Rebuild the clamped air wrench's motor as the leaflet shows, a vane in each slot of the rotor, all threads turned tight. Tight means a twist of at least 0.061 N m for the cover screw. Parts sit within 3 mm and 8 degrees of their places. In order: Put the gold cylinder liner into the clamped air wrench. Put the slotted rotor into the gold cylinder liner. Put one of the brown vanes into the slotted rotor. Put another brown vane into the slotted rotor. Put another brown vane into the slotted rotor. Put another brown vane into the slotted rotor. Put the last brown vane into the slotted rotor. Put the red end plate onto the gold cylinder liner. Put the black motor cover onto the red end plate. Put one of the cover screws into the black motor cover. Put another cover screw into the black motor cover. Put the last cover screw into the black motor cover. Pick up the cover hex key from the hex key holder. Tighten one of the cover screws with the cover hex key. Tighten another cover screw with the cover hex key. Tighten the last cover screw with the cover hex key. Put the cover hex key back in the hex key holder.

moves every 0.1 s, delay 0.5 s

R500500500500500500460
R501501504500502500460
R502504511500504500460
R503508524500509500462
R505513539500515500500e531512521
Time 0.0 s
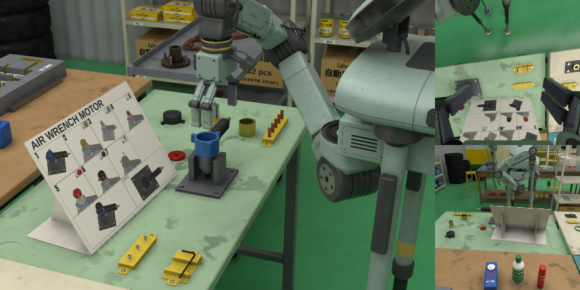C527 R496642563500600500451500413120e537625630

R508518553500519500500e545516526
R510521563500521500500e553519526
R511522567500521500500e554521522
R510523568500522500500e553521517
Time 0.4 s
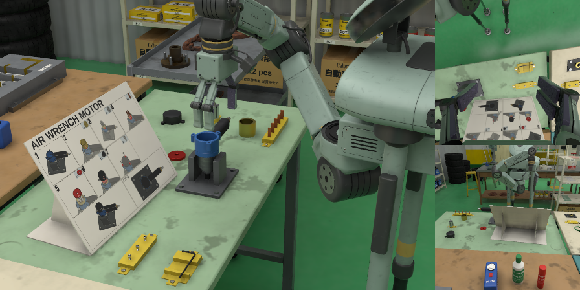C527 R496644567500600500446500416098e540627633

R510523568501521500500e548520512
R510523568501521499500e550512504
R511523568501521499500e548506498
R511522567501521500500e541506496
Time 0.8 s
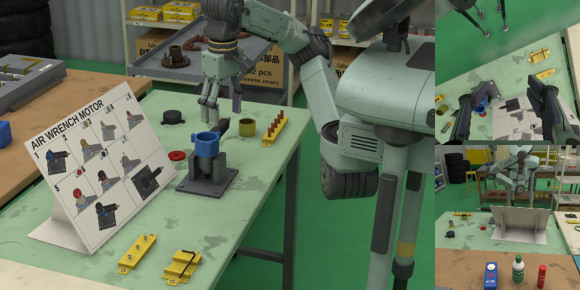C527 R501653595500600499422499437076e560635643

R510523568501521500500e536501493
R509524569501522500500e529502494
R510523568501521500500e519506498
R510524568501521500500
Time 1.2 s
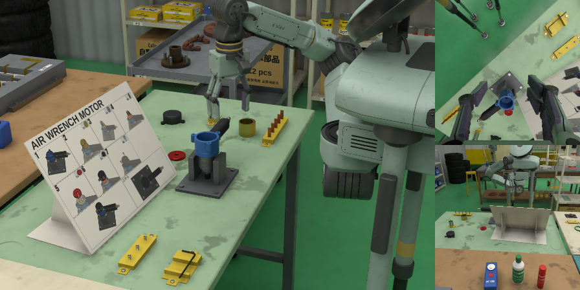C527 R504662619500600499408500460076e581641646

R509525568501521500500
R509525568502521500500
R509525567502521500500
R509525566502521500500
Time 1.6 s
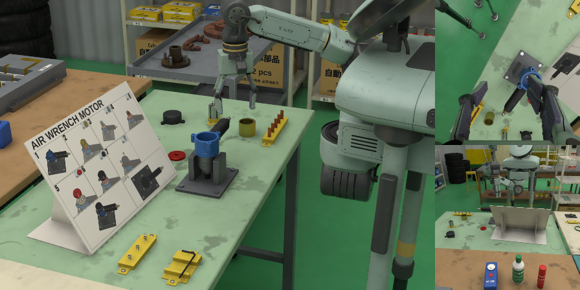C527 R509673651500600498400500493076e592643644

R509527568501522500500
R508528568501522500500
R508530565502521500500
R507531561502520500500
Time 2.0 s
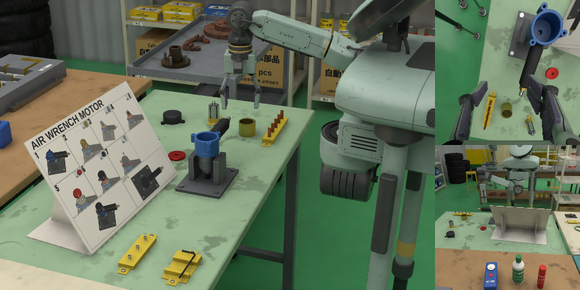C527 R513682675500600499402501519076e593649646

R506531550502516500500
R504530537502511500500
R501526522502506500500
R499519509
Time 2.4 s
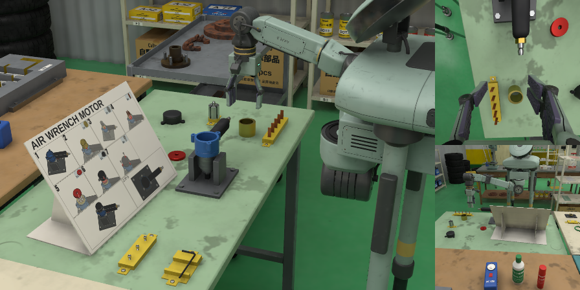C527 R517693702500600498412501548076e587655650

R498510502
R499504500
hold
hold
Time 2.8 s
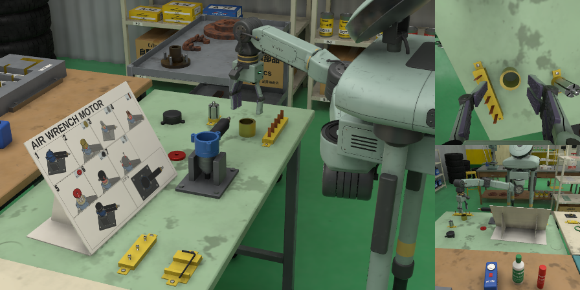C527 R520707718500600499423501563076e579661653

hold
hold
hold
R499502500
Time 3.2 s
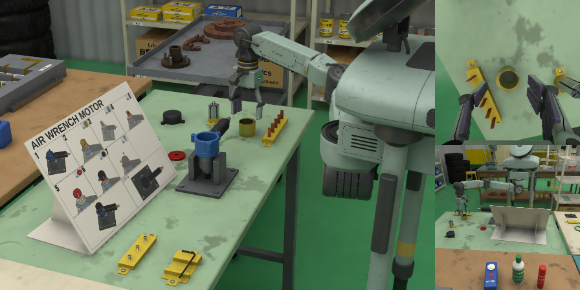C527 R519708718500600500422500563076e580662653

R499506500
R499511500
R500514500
R500513500
R500509500
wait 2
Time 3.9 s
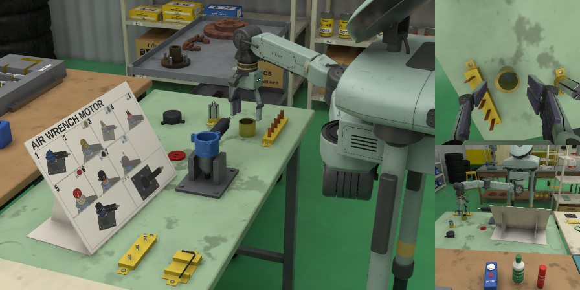C527 R519711718500600500422500563076e580663653

hold
R500500500500500500464
hold
hold
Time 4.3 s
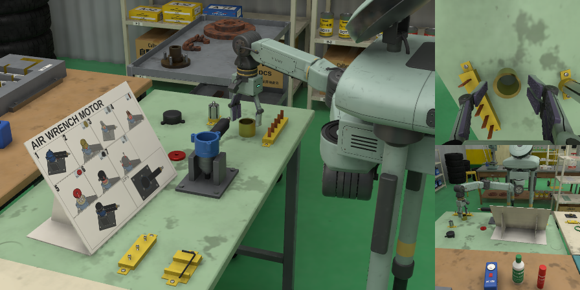C527 R519714718500600500422500563076e581665654

hold
hold
hold
hold
hold
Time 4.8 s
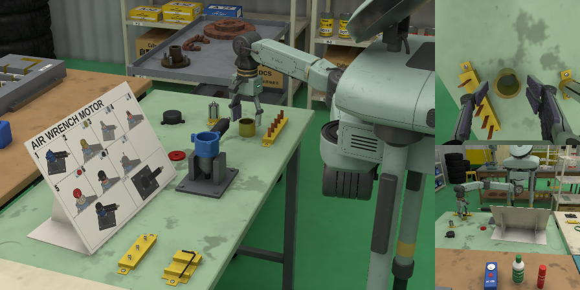C527 R519714718500600500422500563062e581665654

hold
hold
hold
hold
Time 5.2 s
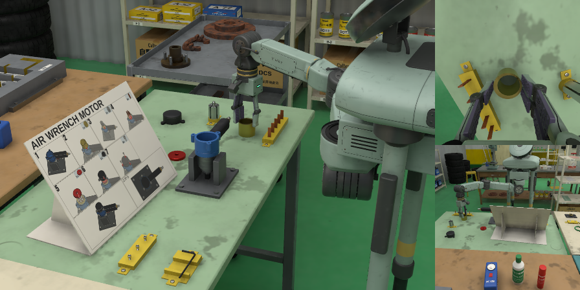C527 R519714718500600500422500563053e581665654

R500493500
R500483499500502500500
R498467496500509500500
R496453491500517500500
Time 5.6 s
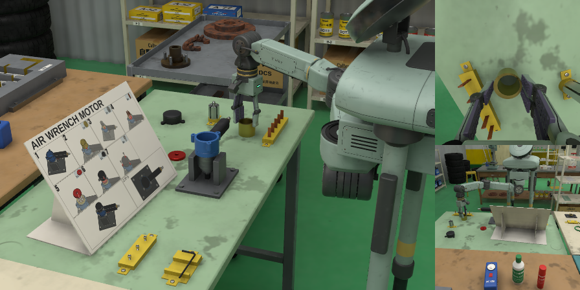C527 R519714718500600500422500563052e581665654

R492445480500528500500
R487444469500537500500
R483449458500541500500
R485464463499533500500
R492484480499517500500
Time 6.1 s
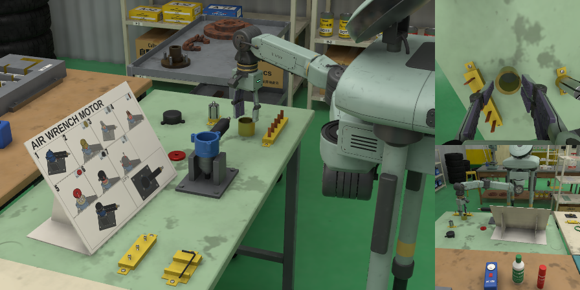C527 R518703717500600500431500572053e579659653

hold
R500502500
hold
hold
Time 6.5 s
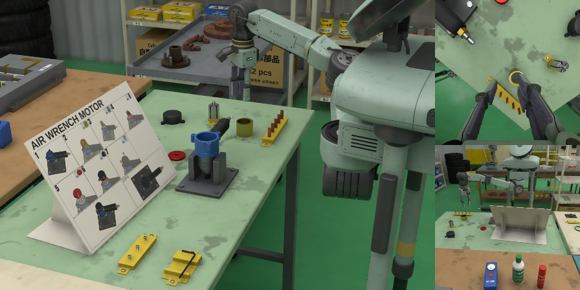C527 R513683704500600501471499596040e581647649

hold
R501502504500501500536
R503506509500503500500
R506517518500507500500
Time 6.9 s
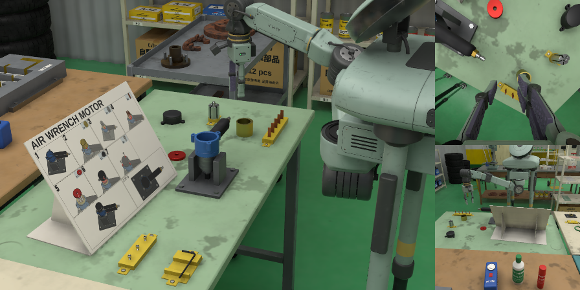C527 R512682701500600500479500598040e581647648

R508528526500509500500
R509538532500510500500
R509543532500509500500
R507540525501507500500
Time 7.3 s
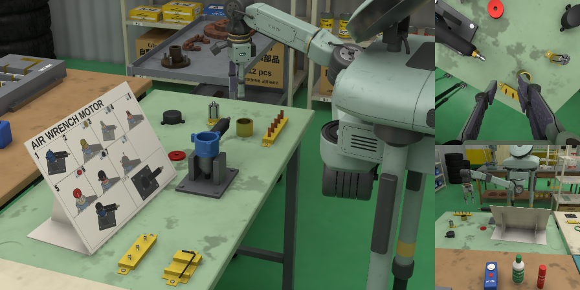C527 R512682703500600500481500598047e580647649

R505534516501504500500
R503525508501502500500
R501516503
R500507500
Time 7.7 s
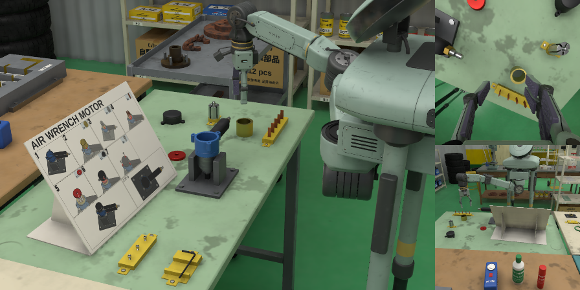C527 R515694713500600499493501600076e578655652

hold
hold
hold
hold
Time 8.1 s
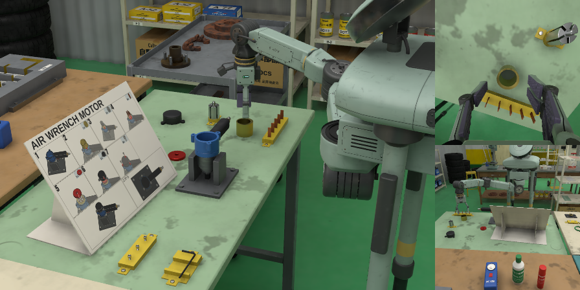C527 R517707719500600500498500600076e578660653

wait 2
R500503500
R500507500
R500512501
R500514501
R500512500
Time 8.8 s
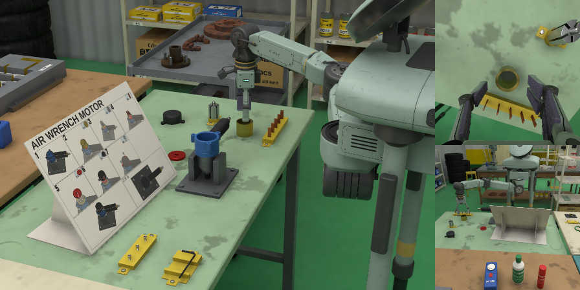C527 R517708719500600500498500600076e578661653

R500508500
R500504500
hold
hold
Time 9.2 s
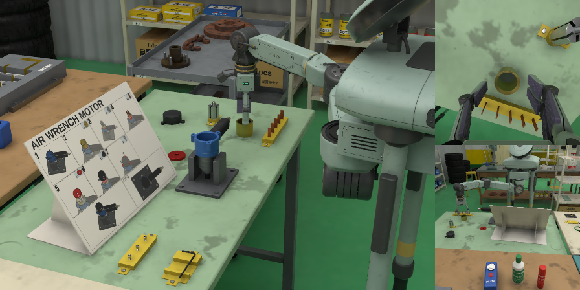C527 R517712719500600500498500600076e579663653

R500500500500500499464
hold
hold
hold
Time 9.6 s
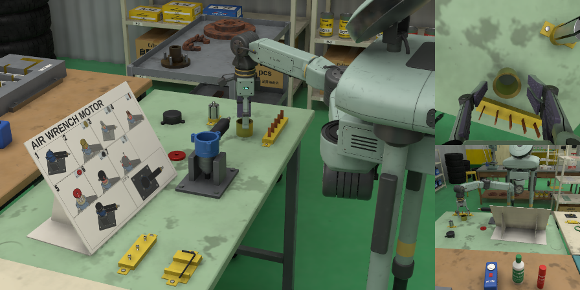C527 R517715719500600500498500600076e579664654

hold
R500500500
hold
hold
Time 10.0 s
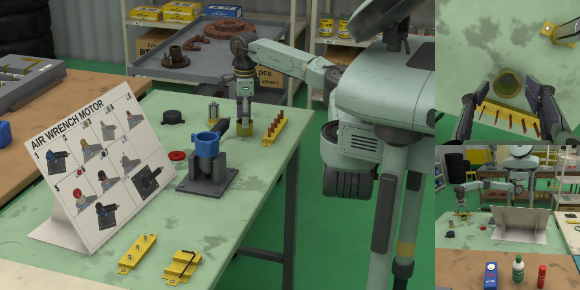C527 R517715719501600500498500600062e579663654

hold
hold
hold
hold
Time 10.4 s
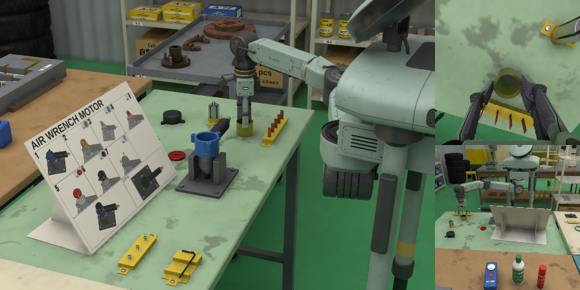C527 R517715719501600500498500600053e579663654

R500493500
R500483499500502500500
R498467496500509501500
R496453491500518500500
R492444480500529500500
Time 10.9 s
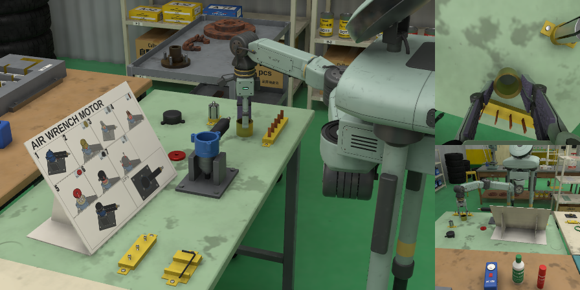C527 R517715719501600500498500600052e579663654

R487440468500538500500
R484447458500541500500
R481454450499542500500
R478464443499543500500
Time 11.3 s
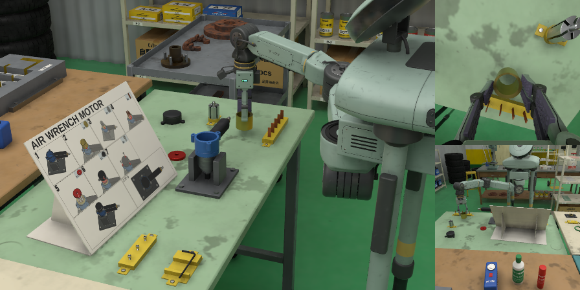C527 R516700716500600500516500599052e578658652

R476470438499544500500e505478489
R476478436499544499500e502489494
R475483435499543500500e498496498
R474489435499542500500e494500501
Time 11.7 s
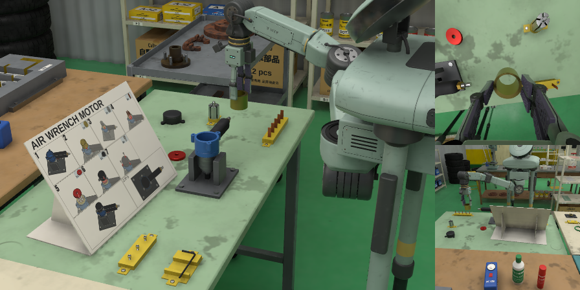C527 R510682702500600500562500579052e579645648

R474494434499543500500e492496499
R477500439498541500500e489495499
R479505445499538500500e489498500
R484511458499529500500
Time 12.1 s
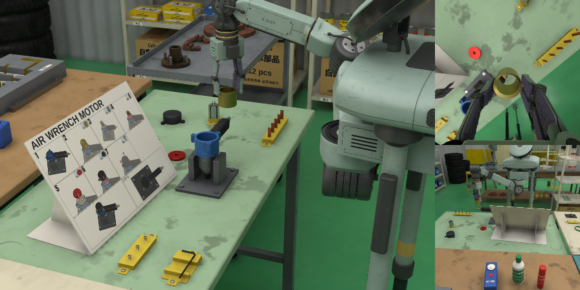C527 R500672676500600501596500527052e581638644

R489515471499518500500
R495515486499508500500
R498512495
R499507499
